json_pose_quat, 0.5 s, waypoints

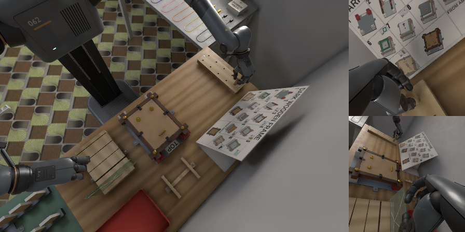R 541 -259 247, 1 1 -100, 49 87 1, 9, tips 17 28 108, 25 64 109, 6 44 75, -13 40 66. L 648 522 64, -1 0 -100, -100 2 1, 14, tips 17 -31 124, 25 -62 125, 6 -61 125, -13 -40 67. Base. Camera 751 -66 805, -22 26 -94, 68 73 4
{"right": {"position": [0.541, -0.259, 0.247], "rotation": [0.003, 0.255, 0.967, 0.005], "gripper": 0.009, "thumb": [0.017, 0.028, 0.108], "index": [0.025, 0.064, 0.109], "middle": [0.006, 0.044, 0.075], "ring": [-0.013, 0.040, 0.066]}, "left": {"position": [0.648, 0.522, 0.064], "rotation": [0.001, 0.701, -0.713, -0.004], "gripper": 0.014, "thumb": [0.017, -0.031, 0.124], "index": [0.025, -0.062, 0.125], "middle": [0.006, -0.061, 0.125], "ring": [-0.013, -0.040, 0.067]}, "base": [0.000, 0.000, 0.000]}

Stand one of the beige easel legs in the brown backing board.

{"right": {"index": [0.026, 0.064, 0.109], "ring": [-0.013, 0.041, 0.066]}, "left": {"gripper": 0.000, "thumb": [0.018, -0.043, 0.121], "index": [0.025, -0.055, 0.123], "middle": [0.006, -0.054, 0.122], "ring": [-0.013, -0.040, 0.065]}}
